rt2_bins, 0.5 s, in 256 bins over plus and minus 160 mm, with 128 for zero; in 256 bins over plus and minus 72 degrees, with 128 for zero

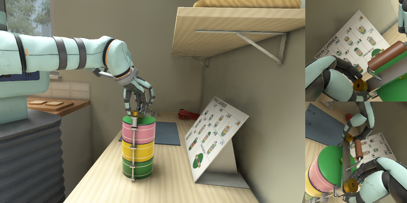R 498 126 1120, 0 0 -100, 32 95 0, 25, tips 12 20 105, 21 58 106, 5 58 106. L 459 267 1120, 0 0 -100, -86 -50 0, 26, tips 13 -20 104, 20 -58 105, 5 -59 105. Base. Camera 768 -348 1259, -39 90 -19, 91 41 4

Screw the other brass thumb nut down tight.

0 127 129 128 127 128 77 238 129 137 125 127 125 126 128 124 126 127 128 128 127 129 77 247 131 104 118 126 141 123 127 139 123 128 128 128
